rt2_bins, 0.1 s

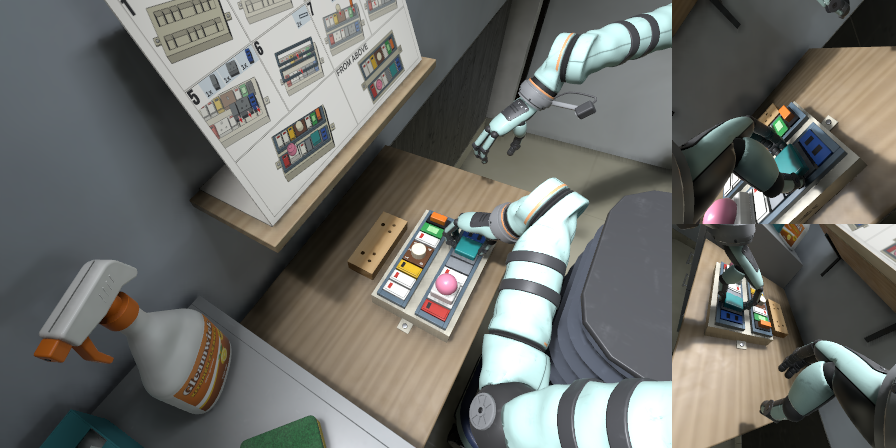R 373 -207 122, 0 0 -100, 71 71 0, 43, tips 13 11 104, 18 68 105, 4 67 105. L 346 -13 60, 0 0 -100, -100 1 0, 33, tips 10 -16 104, 15 -61 105, 2 -62 105. Base. Camera 269 409 671, 43 -44 -79, -82 -56 -14

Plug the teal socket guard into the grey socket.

0 128 128 128 128 128 128 117 128 128 128 128 128 128 128 128 128 128 128 128 128 128 128 188 127 135 129 127 124 129 128 125 129 128 128 128
